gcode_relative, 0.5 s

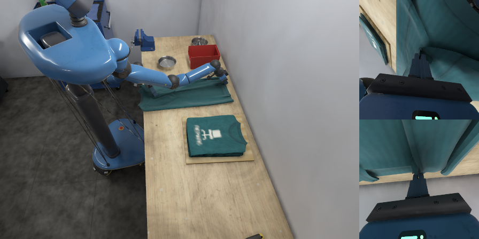R 767 -480 912, 48 -25 -84, 47 88 0, 2. L 287 -218 914, 5 -71 -71, 31 68 -66, 4. Base. Camera -292 -1037 1991, 42 41 -81, 72 -69 3

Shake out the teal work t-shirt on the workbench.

T1 G91 G1 X1.1 Y0.3 Z3.5 A0.0 B0.0 C0.5 S2.9
T2 G91 G1 X5.3 Y8.2 Z10.7 A0.7 B-1.9 C0.5 S5.2
